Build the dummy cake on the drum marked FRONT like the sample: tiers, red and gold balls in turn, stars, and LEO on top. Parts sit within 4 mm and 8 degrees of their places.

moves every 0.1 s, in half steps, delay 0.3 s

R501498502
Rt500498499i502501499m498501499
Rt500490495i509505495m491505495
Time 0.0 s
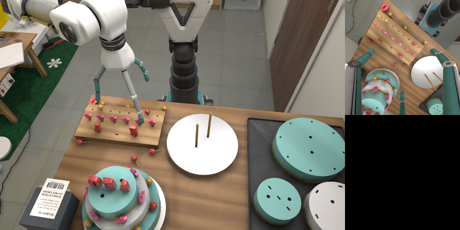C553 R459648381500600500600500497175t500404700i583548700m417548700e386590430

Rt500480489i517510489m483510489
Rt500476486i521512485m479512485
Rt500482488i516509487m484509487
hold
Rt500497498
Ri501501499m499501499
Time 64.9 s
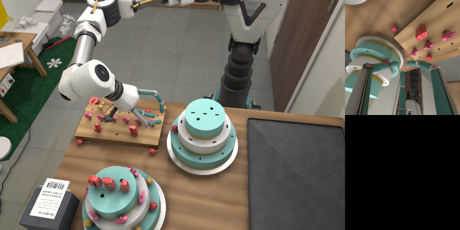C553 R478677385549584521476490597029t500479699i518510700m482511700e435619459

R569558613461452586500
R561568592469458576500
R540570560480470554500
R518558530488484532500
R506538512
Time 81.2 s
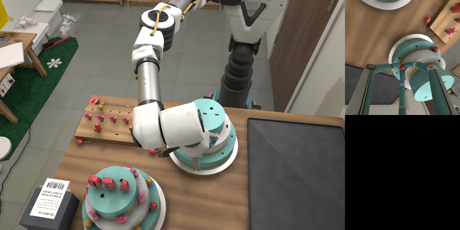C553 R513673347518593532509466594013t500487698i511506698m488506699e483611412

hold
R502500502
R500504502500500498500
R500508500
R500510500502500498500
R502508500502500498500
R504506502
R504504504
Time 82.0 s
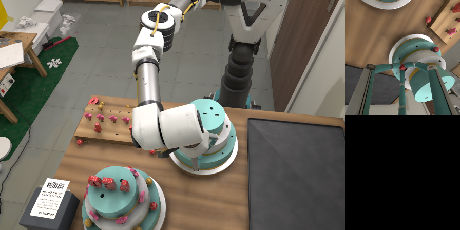C553 R513674347519593532509466594013t500487698i511506698m488506699e483611412

R506504506
R504506506
R502508502502500498500
R500510500504500496500
R500512500t500505499i492495497m510494496
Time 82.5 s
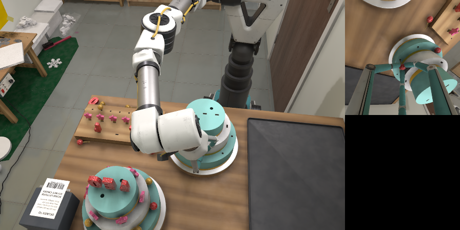C553 R513675347519592533509465593013t500487698i511506698m488506699e484613412

R500512500504500496500
R500512500504500496500
R500512500504500496500
R502512502504500498500
R502510504
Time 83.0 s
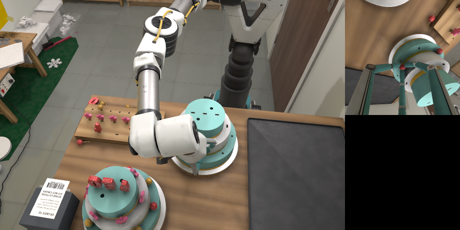C553 R513678347521591535508463592013t500487698i511505698m489506699e486615411

R502510504
R502510504
hold
hold
hold
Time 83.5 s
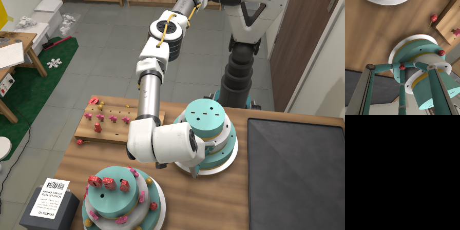C553 R513680347523590537507460591013t500486698i511505698m489506699e489617410

hold
hold
hold
hold
R502498506
hold
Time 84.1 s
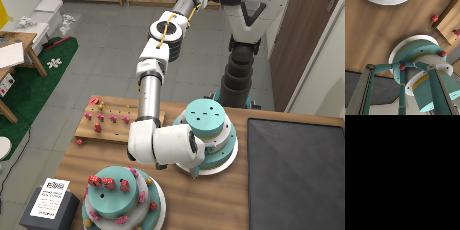C553 R513682347523590537507460591014t500486699i512506699m488506699e489618410

hold
hold
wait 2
Rt500503499i495498498m505497498
Rt500499500i500501500m499500500
R502496502i501501500m499501500
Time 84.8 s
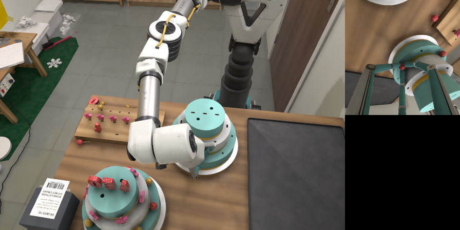C553 R512682347523590537507460591013t500486699i512505699m489506699e488618410

Rt500498500i502501500m499501500
Rt500498500i502501500m499501500
Rt500496500i503502500m497502500
Rt500496500i505503500m495503500
Rt500496500
Ri503502501m497502501
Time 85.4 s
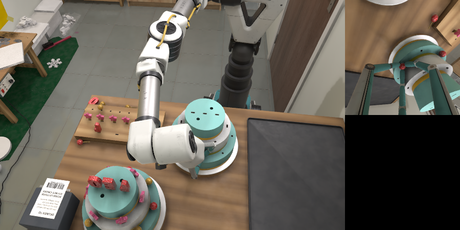C553 R512681347523590537507460591018t500484699i514507699m487507699e489618410

Rt500498501
hold
Ri500501500
R502496500
R502492498
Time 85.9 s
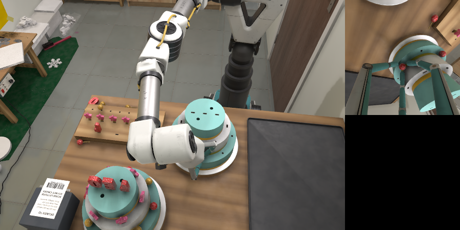C553 R512681347523590537507460591030t500479699i519510700m481510700e489618410

R500486498496500502500
R500478498488500504500
R500470500480500506500
R502464502472500506500e422456539
R506464502468500508500
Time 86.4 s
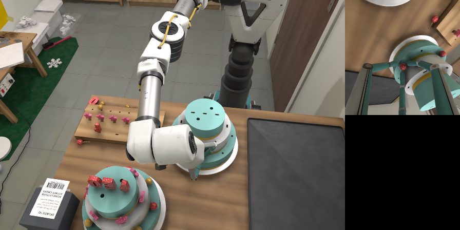C553 R512681346523590537507460591031t500478700i519511700m481510700e490617409

R508468504468500506500
R504466502476500504500
R498456498486500502500
R476452502494498500500
R446456514496494498500
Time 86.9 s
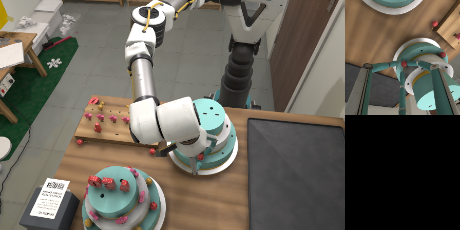C553 R512675344518596520509478597031t500478700i519511700m481510700e475609417

R408472531496488494500
R376490549494482492500
R358506563494478490500
R350516573494478490500
R349520579494478490500
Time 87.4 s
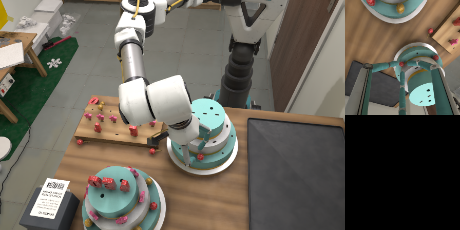C553 R505668345518597513506485599031t500478700i519511700m481510700e468605422

R353518583494476490500
R355516587494476490500
R357512591494476492500e435516592
R361510597492478492500e439510592
R365506601492476492500
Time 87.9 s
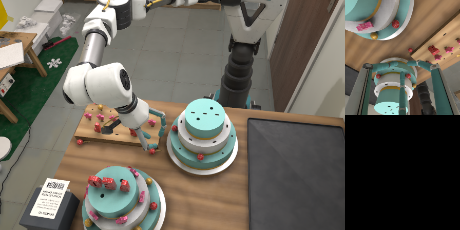C553 R474670359523596512490490599031t500478700i519511700m481510700e448608440

R367506607492476490500
R369508611492476490500
R373512613492478490500
R377516617492478490500
R387526615492480492500
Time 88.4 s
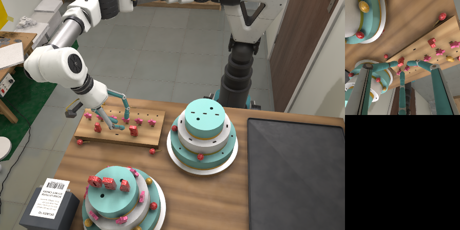C553 R445673379528595511473497596031t500478700i519511700m481510700e436611460

R403538609494482494500
R431550590496486496500
R464558564
R490550536
R502530518500498500500
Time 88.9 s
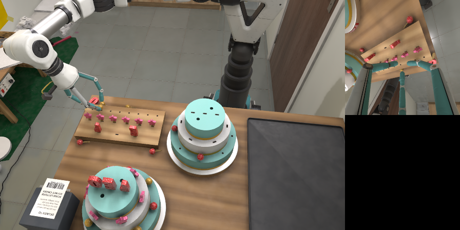C553 R421678401533594510459505591031t500478700i519511700m481510700e429615479

hold
hold
R504498502
hold
hold
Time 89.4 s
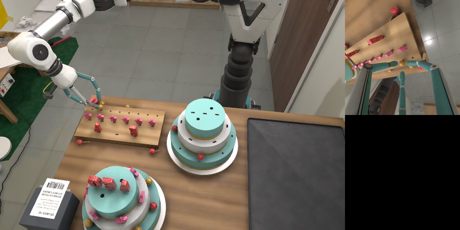C553 R416686410534594510455506589031t500478700i519511700m481510700e427619485

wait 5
R504496500
R504496498
hold
hold
hold
hold
R506506502
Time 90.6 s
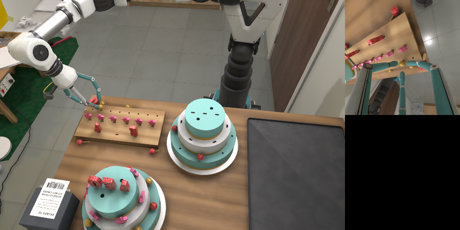C553 R416687409534594510455506589031t500478700i519511700m481510700e427619485

R510516504
R514524504
R514526504
R512522504
R510516504
hold
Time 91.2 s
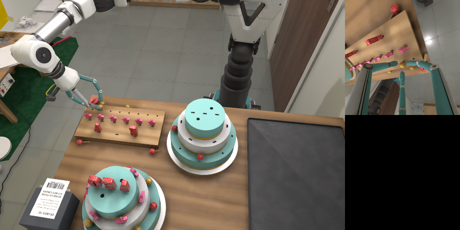C553 R417689410534594510455506589031t500478700i519511700m481510700e427619485

hold
R504498502
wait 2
Rt500506500i495497500m506497500
Rt500512500i490494500m510494500
Rt500502499i497498499m503499499
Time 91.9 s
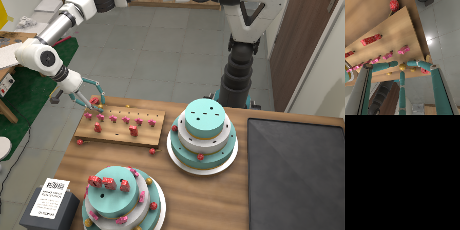C553 R418693410534594510455506589031t500478700i519511700m481510700e427621486

Rt500506498i492496497m508496497
Rt500509496i488493495m513493494
hold
R504490502
R504478502m511494496
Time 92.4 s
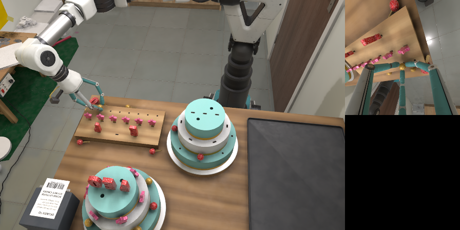C553 R418693410534594510455506589019t500484699i514508699m486508699e427621486

R504458502
R504438502e502480498
R512424492498496502500
R528418474496488502500
R554420446492472506500
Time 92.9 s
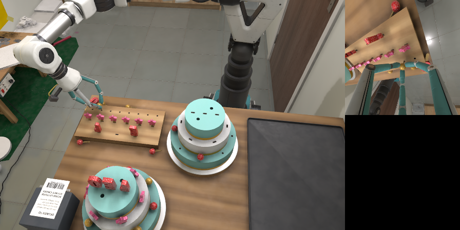C553 R418689410534594510455507589015t500486698i512507699m488506699e427620487

R583428417488452510500
R605440393486434512500
R619450381486422514500
R625462377486418514500e545466378
R629468379488418514500
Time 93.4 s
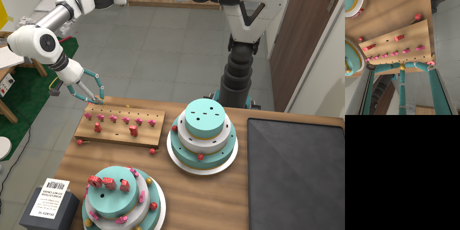C553 R427674401529595511440509579014t500487698i512507699m489506698e428614481

R633474383490418512500
R637478387492418512500
R641482391494418512500
R647484397498416512500
R651486403500416512500
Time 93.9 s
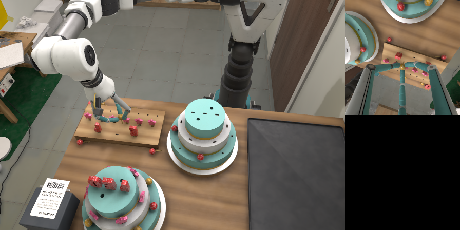C553 R451667376512598515406506533013t500487698i512507699m489506698e438607457

R655490409504418510500
R661492417508418510500
R665492427510418510500
R670492439512418510500
R672492455514418510500
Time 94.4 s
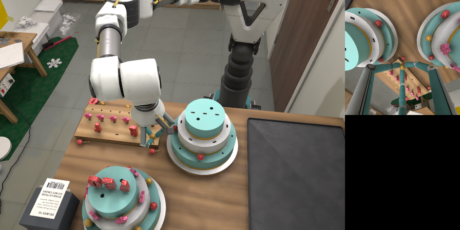C553 R480665355495598517403499474013t500487698i512507699m489506698e458603431

R676494477518422508500
R676498499520424508500e642484453
R654510521518436506500i489494496m509496497e610484469
R620524537514452506500e568488486
R574540545510470502500e526496494
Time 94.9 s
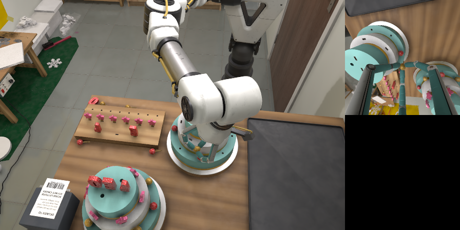C553 R513664344478596519433499425013t500487698i512507699m489506698e488601412

R532550540e494504500
R506544530502494500500e484504502
Re488508500
hold
R504502504
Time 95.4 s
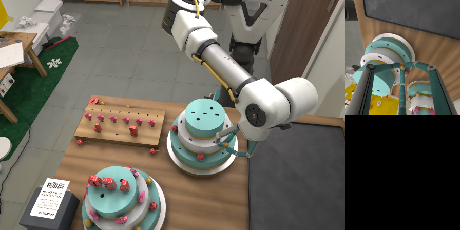C553 R532671351469593520457505410013t500487698i511507699m489506698e502598409

hold
hold
hold
hold
hold
